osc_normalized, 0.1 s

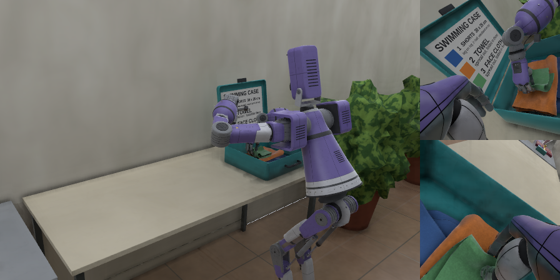R 505 -79 73, 0 -19 -98, 0 98 -19, 7, tips 16 39 123, 19 61 125, 4 61 125, -13 56 122. L 446 171 293, 6 -6 -100, -71 70 -9, 56, tips 15 -11 125, 21 -83 125, 4 -82 126, -13 -83 122. Base. Camera -1004 1525 922, 73 -60 -33, -63 -78 3

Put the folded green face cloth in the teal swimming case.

[0.000, 0.003, -0.003, -0.006, -0.001, -0.001, 1.00, 0.000, 0.000, 0.000, 0.000, 0.000, 0.000, 0.000, 0.000, 0.000, 0.000, 0.000, 0.000, 0.000, 0.000, 0.000, 0.000, 0.000, 0.000, -0.17, 0.000, 0.000, 0.000, 0.000, 0.000, 0.000, 0.000, 0.000, 0.000, 0.000, 0.000, 0.000, 0.000, 0.000, 0.000]
